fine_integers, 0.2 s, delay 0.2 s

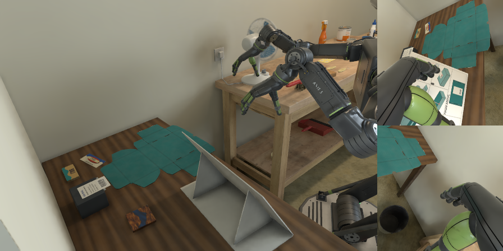R 592 -50 309, 0 0 -100, 100 0 0, 96, tips 15 -12 123, 21 106 124, 4 106 125, -13 107 122, -28 104 102. L 442 388 331, 0 0 -100, -100 0 0, 96, tips 15 12 123, 21 -106 124, 4 -106 125, -12 -107 122, -28 -104 102. Base. Camera 319 1262 778, 38 -79 -49, -92 -38 -10
59151,-4992,30890,22218,22200,4,9600,1492,-1203,12306,2112,10564,12424,393,10632,12533,-1256,10667,12163,-2814,10436,10223,44197,38803,33071,22210,-22215,19,9600,1509,1204,12307,2108,-10569,12422,402,-10622,12529,-1250,-10690,12154,-2810,-10438,10221,0,0,0

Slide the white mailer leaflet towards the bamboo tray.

59422,-4930,30735,22220,22215,-23,9600,1492,-1200,12307,2112,10562,12425,393,10631,12533,-1256,10666,12164,-2813,10435,10224,44537,38887,32914,22201,-22199,-7,9600,1509,1204,12307,2107,-10569,12422,402,-10622,12529,-1250,-10690,12154,-2810,-10438,10221,7074,956,921
